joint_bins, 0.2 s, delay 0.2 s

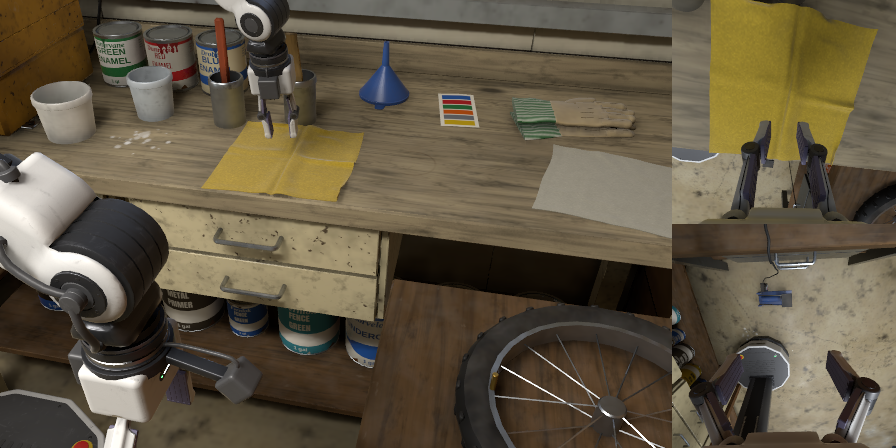R joints 125 0 68 0 -58 0, 679 -248 119, 0 0 -100, 0 -100 0, 96. L joints 134 21 90 -35 -42 109, 594 430 85, 4 16 -99, 99 14 6, 32. Torso joints 658. Camera 910 -545 619, -17 79 -59, 98 21 0

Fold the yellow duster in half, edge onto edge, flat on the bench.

128 128 128 128 128 128 255 137 130 157 121 143 133 85 128
